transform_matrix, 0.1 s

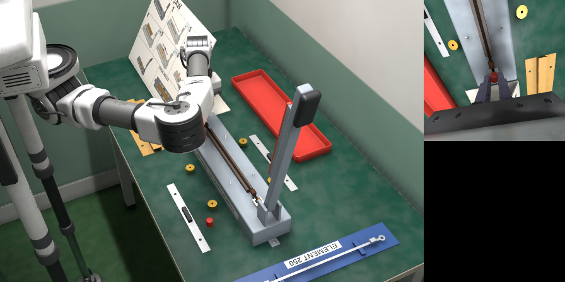R 604 80 94, 0 0 -100, -99 -16 0, 16. Base. Camera 359 -1028 1055, 17 71 -69, 96 -27 -3
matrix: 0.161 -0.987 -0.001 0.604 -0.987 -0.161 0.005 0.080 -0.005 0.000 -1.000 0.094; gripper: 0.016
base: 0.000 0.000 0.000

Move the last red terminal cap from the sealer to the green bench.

matrix: 0.162 -0.987 0.001 0.604 -0.987 -0.162 0.005 0.080 -0.005 -0.002 -1.000 0.105; gripper: 0.009
